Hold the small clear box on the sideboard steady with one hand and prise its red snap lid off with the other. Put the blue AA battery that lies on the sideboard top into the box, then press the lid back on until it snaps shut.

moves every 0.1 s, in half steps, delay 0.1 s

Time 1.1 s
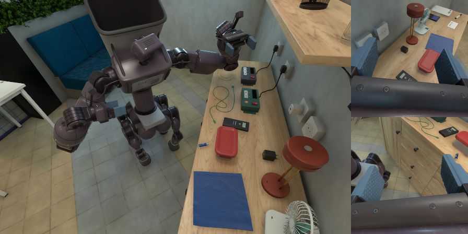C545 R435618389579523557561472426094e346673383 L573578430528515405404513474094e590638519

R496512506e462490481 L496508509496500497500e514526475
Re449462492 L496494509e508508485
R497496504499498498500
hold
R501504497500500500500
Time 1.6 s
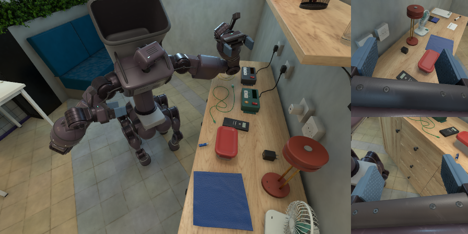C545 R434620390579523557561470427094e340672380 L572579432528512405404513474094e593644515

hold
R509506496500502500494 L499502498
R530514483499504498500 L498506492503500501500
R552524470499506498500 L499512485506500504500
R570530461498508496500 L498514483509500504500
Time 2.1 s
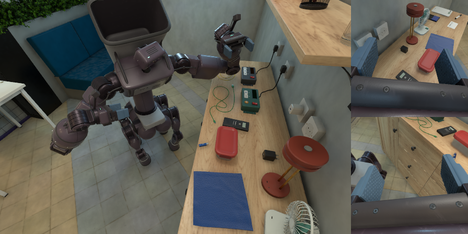C545 R439622387580522555560469426094e341672379 L571580430528514405404513474094e593643515

R584534458498508492500 L496518479511502504500
R595536457503508487494 L494522474512502505500
R601534465510508484500 L493526468513500505500
R602530476514506479494 L494530465513500505500
R598526490522504478500 L493534463513500505500
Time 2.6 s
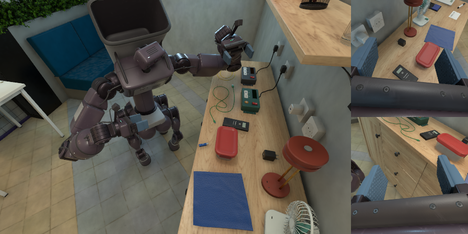C545 R463630377585511551551466421076e354676371 L570586423527525407404512476094e594637515

R589522500530502479494 L495536462513500505500
R580514507533500481500 L493536463511502504500
R569508513535498485494 L494536465508502503500
R562508516537496488500 L495538467510502502500
R554506518537498493494 L495540467510502502500
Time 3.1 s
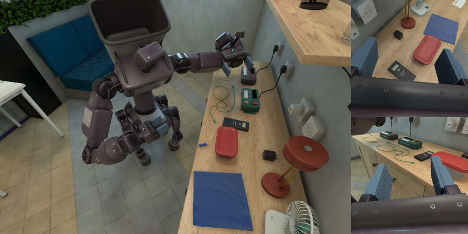C545 R484635378585482550547482414064e375692375 L568595413525535410403511478094e595630515

R549504518538498497500 L495540467507502501500
R544502516538498501494 L496540469507502501500
R541502515538498504500 L497540470507502501500
R538502514537500506494 L495542471504504500500
R538502513538502508500 L496544473504504500500
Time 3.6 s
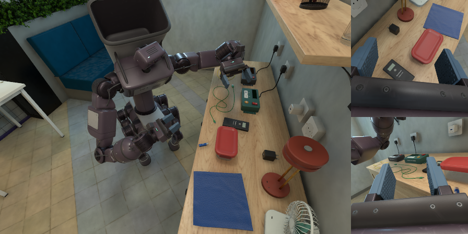C545 R497636382584465542549512414046e387699381 L567606405523542412403512480094e595623514

R534502510538502508494 L497546472507506501500e501474502
R531502509537504511500e501486479 L496544475505506502500
R531502509536504514500e491468455 L496546478505506502500
R528504506531504514500e487452437 L497542481504506500500
R521502505522502509500e483436426 L498532487504506500500
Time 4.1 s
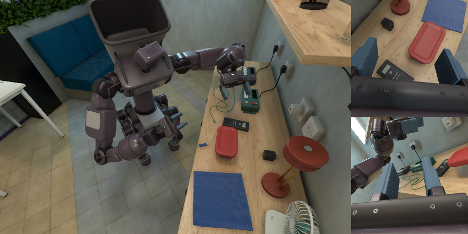C545 R506636385588461527544545422040e390697377 L566618398518547413402512486094e595618513

R514500506518502505500 L498524492503506501500
R512502501517504507500e486392404 L498522492503504501500
R513506498519504511500 L500528491503506501500
R521506496526506516500 L499538489504510503500
R526504498531508518500 L498548492506512504500
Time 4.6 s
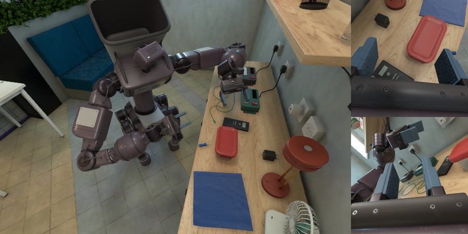C545 R510637386592464517538562431040e387675356 L566626395513549414401512492094e596617513

R528504497531510518500 L499550494506514504500
R524506499531510518500 L498548496504514504500
R524506499532510520500 L500546500504516504500
R524506499530510521500 L500540504506516504500
R524504499530510521500 L499536507506516504500e496496511
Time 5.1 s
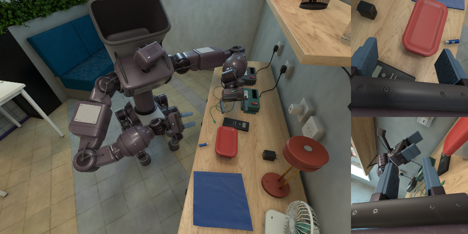C545 R517638385597478500520585451040e395659345 L566639394499554416401508506094e595622514

R523506497530512521500 L500536509505516506500e496494515
R522508496530512521500 L500534509505516506500
R522506496529512522500 L501530511504516504500
R521506494529514522500 L498528510504516504500
R521506494527514522500 L499532507505514506500
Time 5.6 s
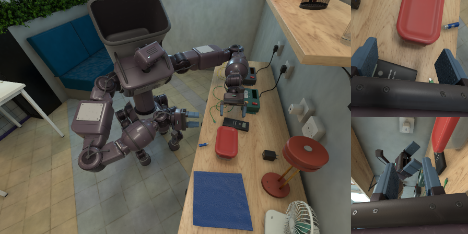C545 R524640384599501484496598479040e408650342 L565648397483558420403502523094e594622518

R520508495527514522500 L498538501
R520510495527516522500e541474497 L497540495501504502500
R521514492529516523500e542476499 L498538492
R527524491525512519500 L497532490
R543542488512506512500 L496528491
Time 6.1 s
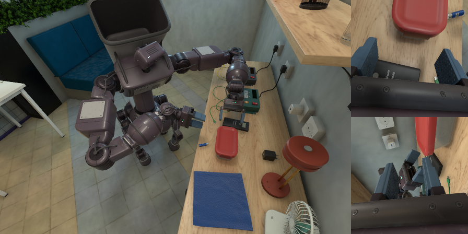C545 R529643383594524475476597504040e417645341 L565658396478559422404500527094e595626516

R552552488 L498520492
R542544490 L500516496
R525530492 L498510496
R510514497
hold
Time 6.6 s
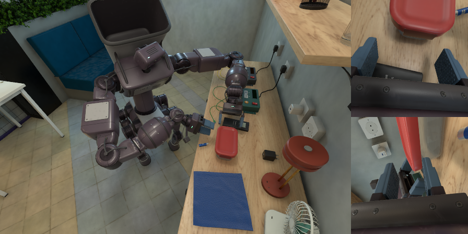C545 R539653380593528475473596507040e424650344 L564662394478559422404500527094e595631514

R500500500
hold
R501502497501500497500 L496504497
R504508491499500494500 L488512486504502498500
R508514485497502490500 L480520474
R512516483496502488500 L479522466504500500500
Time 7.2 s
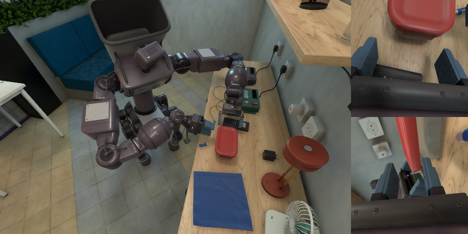C545 R540654379593526475475597507040e424652345 L563663393478560423404500527094e595634513

R513514485496500488500 L481520467504500500500
R510510488498500492500 L484514468
R510508493 L488514472
R513504496499500498500 L492512475
R515502495 L495508480500500500494
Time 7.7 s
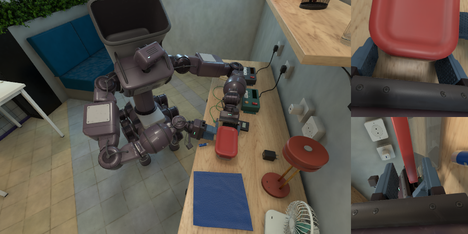C545 R543658376595518473483598505040e423658347 L559668384478562424404500528094e594646502

R515504495 L496504488
R512500496e509492500
hold
L500500500500500500494
R500504500
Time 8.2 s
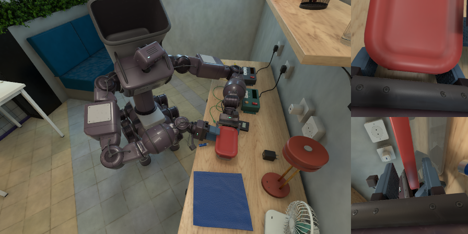C545 R546658374595517473484599505040e425657348 L558669381478561424404500528088e594648499

R500502500500500500494 L500500500500500500494
R500500500
L500498500500500500494
hold
R500500500500500500494
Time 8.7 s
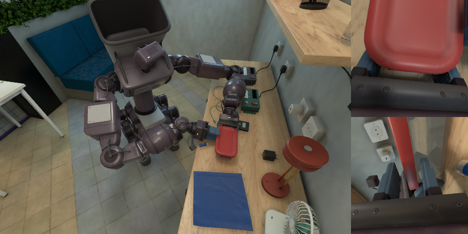C545 R546658374595517473483599505034e425658348 L558669382478562424404500528077e594648499

hold
R501500502500500500494
hold
R500500500500500500494
hold
